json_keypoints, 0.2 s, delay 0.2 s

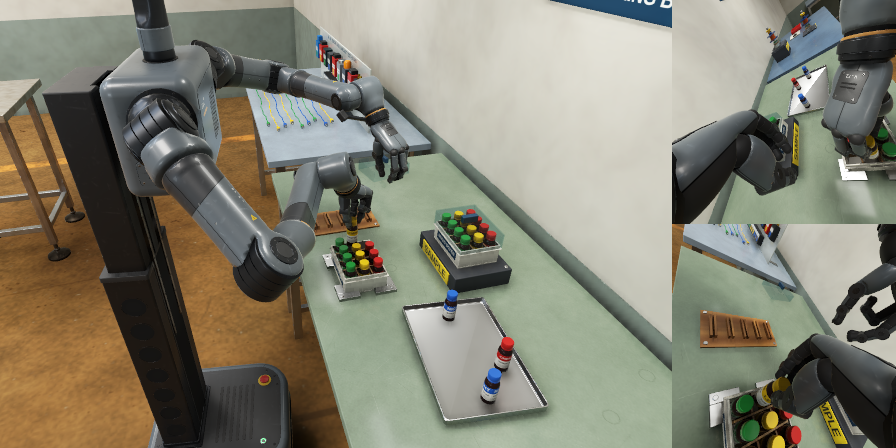R 447 13 141, -1 -1 -100, 60 80 -1, 16, tips 17 29 124, 25 62 125, 6 61 124, -14 43 56. L 550 81 232, 0 -1 -100, -57 82 -1, 21, tips 17 -29 123, 25 -66 124, 6 -65 125, -13 -40 66. Base. Camera 298 -980 797, 9 83 -56, 99 -11 -1
{"right": {"points": [448.2, 14.2, 260.8, 436.6, -0.9, 141.0, 458.4, 27.8, 140.7], "thumb": [17.0, 28.9, 123.5], "index": [24.8, 61.7, 125.1], "middle": [5.6, 61.0, 124.3], "ring": [-13.6, 43.0, 56.0]}, "left": {"points": [549.4, 82.1, 352.0, 538.0, 97.6, 231.8, 561.1, 64.2, 232.2], "thumb": [16.6, -28.6, 123.3], "index": [25.2, -65.9, 124.3], "middle": [5.6, -65.4, 124.6], "ring": [-13.1, -40.3, 66.5]}, "base": [0.0, 0.0, 0.000]}

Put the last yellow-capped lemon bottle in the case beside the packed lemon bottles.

{"right": {"points": [446.9, 10.4, 256.0, 441.1, 3.4, 135.8, 453.6, 19.9, 136.1], "thumb": [18.9, 40.8, 120.4], "index": [23.8, 53.6, 122.5], "middle": [5.6, 56.9, 123.0], "ring": [-13.4, 43.1, 56.1]}, "left": {"points": [549.4, 81.9, 352.1, 538.0, 97.5, 231.9, 561.2, 63.9, 232.3], "thumb": [16.7, -28.9, 123.4], "index": [25.4, -65.8, 124.3], "ring": [-13.3, -40.4, 65.9]}}
